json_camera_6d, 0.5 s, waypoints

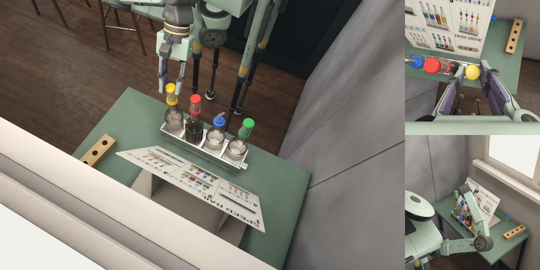R -92 -141 676, -18 77 62, -95 -29 8, 30. Base. Camera 847, 5 -44 -90
{"arm": {"position": [-0.092, -0.141, 0.676], "rotation": [-0.241, 0.573, -0.783, -0.954, -0.287, 0.084], "gripper": 0.030}, "base": [0.000, 0.000, 0.000]}

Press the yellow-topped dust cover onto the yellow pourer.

{"arm": {"position": [-0.092, -0.139, 0.676], "rotation": [-0.235, 0.591, -0.771, -0.957, -0.281, 0.076], "gripper": 0.042}, "base": [0.000, 0.000, 0.000]}
